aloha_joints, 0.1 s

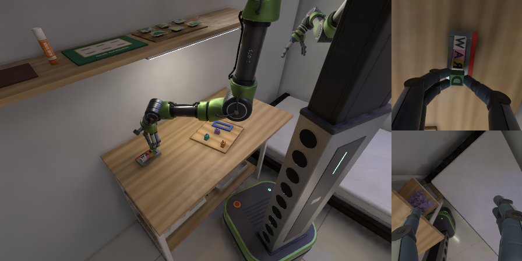R joints 37 39 57 39 -107 75, 598 -519 250, 4 -2 -100, -24 -97 1, 126, tips 0 -75 146, 12 74 147, -12 74 147. L joints 52 -2 87 17 -49 141, 351 559 75, -8 10 -99, 92 39 -3, 20, tips 0 19 145, 12 -18 146, -12 -18 147. Torso joints 761. Base. Camera -402 592 757, 72 -26 -65, -39 -92 -6
[0.915, -0.031, 1.513, 0.295, -0.862, 2.460, 0.16, 0.000, 0.019, 0.145, 0.012, -0.018, 0.146, -0.012, -0.018, 0.147, 0.637, 0.679, 0.999, 0.682, -1.868, 1.306, 1.00, 0.000, -0.075, 0.146, 0.012, 0.074, 0.147, -0.012, 0.074, 0.147, 0.761, 0.000, 0.000, 0.000]

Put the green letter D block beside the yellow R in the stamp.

[0.934, -0.033, 1.494, 0.366, -0.848, 2.375, 0.04, 0.000, 0.014, 0.144, 0.012, -0.014, 0.145, -0.012, -0.014, 0.145, 0.637, 0.679, 0.999, 0.682, -1.868, 1.306, 1.00, 0.000, -0.075, 0.146, 0.012, 0.074, 0.147, -0.012, 0.074, 0.147, 0.761, 0.000, 0.000, 0.000]
